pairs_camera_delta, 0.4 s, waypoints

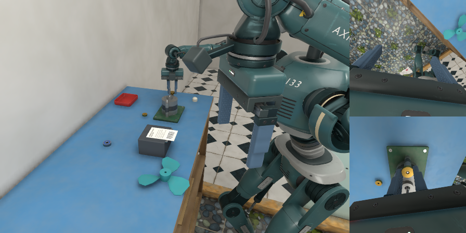R -13 -133 1298, -1 87 49, 100 2 0, 24. L 100 30 395, -2 87 49, -19 -49 85, 110. Base. Camera 635, 1 -87 -49

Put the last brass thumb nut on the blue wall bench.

R: position x=+1 y=-4 z=-1 rotation rx=+0.6 ry=-49.5 rz=-28.0 grip=-24 | L: position x=+1 y=+0 z=+0 | base forward=+0 left=+0 turn_left=+0.0
